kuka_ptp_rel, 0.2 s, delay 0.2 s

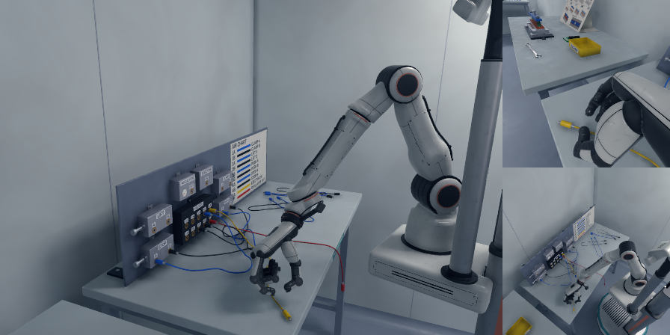R joints -47 20 126 -77 -36 103, 286 497 888, -43 25 -87, 51 86 0, 11, tips 24 43 155, 25 90 157, 9 61 105, -14 57 94, -30 56 84. Torso joints 517. Base. Camera -225 1230 1471, 62 -74 -26, -77 -64 1

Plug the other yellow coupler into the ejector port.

PTP_REL {A1 -1.72, A2 0.25, A3 0.22, A4 1.78, A5 0.88, A6 -1.17}
GRIP(11.3)
